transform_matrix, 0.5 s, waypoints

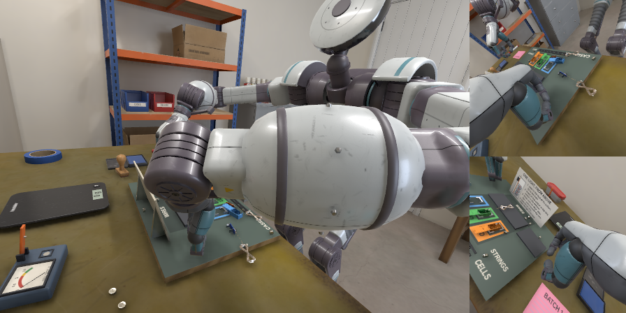R 680 -234 71, 0 0 -100, 91 42 0, 3, tips 24 41 133, 27 75 136, 9 54 93. L 748 170 31, 0 0 -100, 45 89 0, 0, tips 24 -47 133, 28 -67 136, 8 -53 86. Base. Camera 918 526 357, -53 -79 -31, -84 53 9
right matrix: -0.423 0.906 0.001 0.680 0.906 0.423 -0.001 -0.234 -0.001 0.000 -1.000 0.071; gripper: 0.003; thumb: 0.024 0.041 0.133; index: 0.027 0.075 0.136; middle: 0.009 0.054 0.093
left matrix: -0.894 0.448 0.000 0.748 0.448 0.894 0.002 0.170 0.001 0.002 -1.000 0.031; gripper: 0.000; thumb: 0.024 -0.047 0.133; index: 0.028 -0.067 0.136; middle: 0.008 -0.053 0.086
base: 0.000 0.000 0.000

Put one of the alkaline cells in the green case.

right matrix: -0.423 0.906 0.001 0.679 0.906 0.423 -0.001 -0.234 -0.001 0.001 -1.000 0.072; thumb: 0.024 0.042 0.133; middle: 0.008 0.054 0.093
left matrix: -0.540 0.841 -0.003 0.687 0.841 0.540 0.002 0.075 0.003 -0.001 -1.000 0.048; thumb: 0.025 -0.055 0.130; index: 0.029 -0.061 0.132; middle: 0.009 -0.055 0.080
